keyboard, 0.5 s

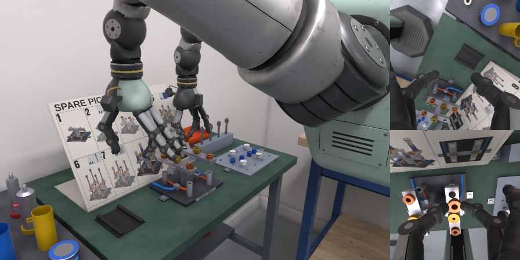R -21 317 870, 0 100 0, 67 0 75, 16, tips 0 -18 144, 23 79 144, 0 15 146, -23 78 145. L -128 241 566, -1 100 0, -96 -1 26, 50, tips 0 35 145, 23 -99 133, 0 -33 147, -23 -96 135. Base. Camera 463, 1 33 94, 100 -2 0

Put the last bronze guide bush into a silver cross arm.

R> a6 f4 s5 q1 x14 index 0 -2 1
